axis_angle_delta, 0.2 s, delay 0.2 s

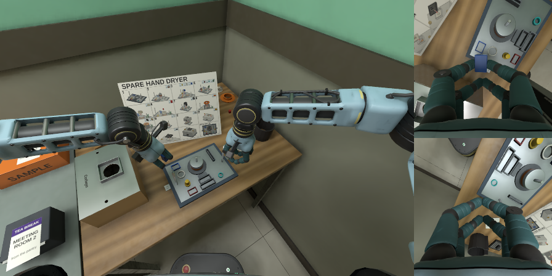R 442 -99 982, 0 0 -100, 50 87 0, 0, tips 19 -8 130, 19 5 130, -19 6 130, -19 -7 130. L 432 161 975, 20 -15 -97, -58 -82 1, 12, tips 19 11 129, 19 -17 130, -19 -5 127, -19 4 128. Base. Camera 130 1 1464, 63 0 -77, 1 -100 0

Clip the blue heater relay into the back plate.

right position: 0.1 0.1 0.0; gripper: 0.1; thumb: 0.0 0.3 0.0; index: 0.0 -0.3 -0.1; middle: 0.0 -0.3 -0.1; ring: 0.0 0.3 -0.1
left position: 3.2 -0.6 -9.4; rotation: -0.01 -0.03 -1.00 24.4; gripper: 0.0; thumb: 0.0 -3.5 -2.6; index: 0.0 5.2 -5.1; middle: 0.0 4.1 -4.5; ring: 0.0 -4.1 -4.5
base: 0.0 0.0 0.0
